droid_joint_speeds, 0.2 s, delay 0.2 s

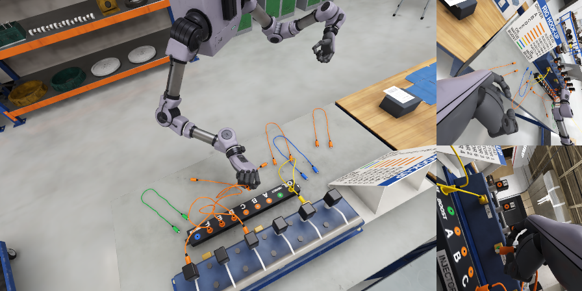R joints -18 33 100 -51 -42 55, 450 -533 143, 33 -69 -64, 86 -7 51, 2, tips 12 33 108, 22 55 109, 5 45 62, -12 43 55, -28 40 51. L joints 20 32 108 92 -100 69, 454 201 273, -48 -86 -18, -68 23 70, 12, tips 15 -27 108, 23 -66 109, 5 -43 74, -11 -40 66, -27 -37 59. Torso joints 500. Base. Camera 622 -837 893, -41 46 -79, 84 52 -13

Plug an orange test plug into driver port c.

[0.19, 0.05, -0.82, -1.04, 0.53, 0.68, 1.00, 0.000, 0.000, 0.000, 0.000, 0.000, 0.000, 0.000, 0.000, 0.000, 0.000, 0.000, 0.000, 0.000, 0.000, 0.000, 0.00, 0.01, 0.00, 0.01, 0.00, 0.00, 0.87, 0.000, 0.000, 0.000, 0.000, 0.000, 0.000, 0.000, 0.000, 0.000, 0.000, 0.000, 0.000, 0.000, 0.000, 0.000, 0.000, 0.000, 0.000, 0.00]
